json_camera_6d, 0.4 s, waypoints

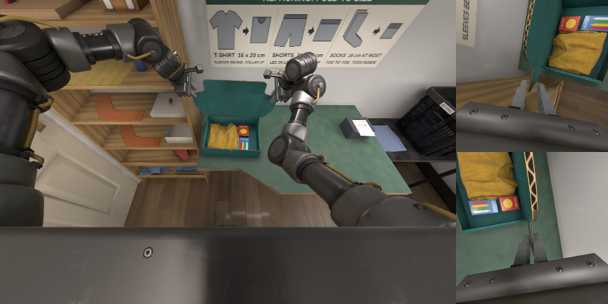R 204 -247 704, -17 16 97, 0 -99 16, 9. L -153 -270 681, 21 5 98, -4 100 -5, 22. Base. Head 0 57. Camera 714, 0 -54 -84
{"right": {"position": [0.204, -0.247, 0.704], "rotation": [-0.985, -0.028, -0.172, 0.000, -0.986, 0.164], "gripper": 0.009}, "left": {"position": [-0.153, -0.270, 0.681], "rotation": [0.976, 0.032, -0.214, -0.043, 0.998, -0.046], "gripper": 0.022}, "base": [0.000, 0.000, 0.000], "head": [0.000, 1.002]}

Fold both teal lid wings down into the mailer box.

{"right": {"position": [0.204, -0.246, 0.704], "rotation": [-0.985, -0.027, -0.172, -0.002, -0.986, 0.165], "gripper": 0.009}, "left": {"position": [-0.146, -0.260, 0.710], "rotation": [0.976, 0.032, -0.215, -0.043, 0.998, -0.046], "gripper": 0.022}, "base": [0.000, 0.000, 0.000], "head": [0.001, 1.001]}
